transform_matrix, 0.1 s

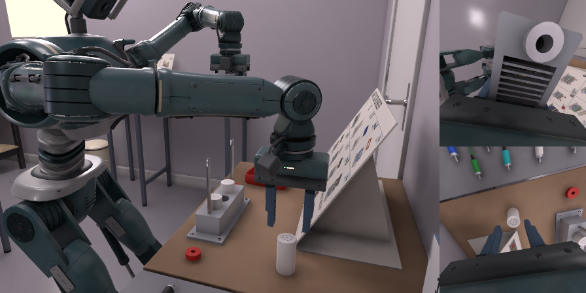R 576 -301 101, 0 4 -100, -99 14 0, 47. L 383 199 232, -1 0 -100, 99 -15 -1, 56. Base. Camera 573 -824 393, -20 93 -30, 98 21 -1
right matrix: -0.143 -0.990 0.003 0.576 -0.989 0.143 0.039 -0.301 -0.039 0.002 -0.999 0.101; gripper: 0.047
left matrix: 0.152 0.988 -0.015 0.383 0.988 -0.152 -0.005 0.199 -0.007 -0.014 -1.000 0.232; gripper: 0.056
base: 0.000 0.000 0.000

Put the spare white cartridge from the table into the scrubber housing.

right matrix: -0.143 -0.990 0.004 0.575 -0.989 0.143 0.039 -0.300 -0.039 0.001 -0.999 0.099
left matrix: 0.152 0.988 -0.015 0.382 0.988 -0.152 -0.004 0.199 -0.006 -0.014 -1.000 0.234; gripper: 0.042
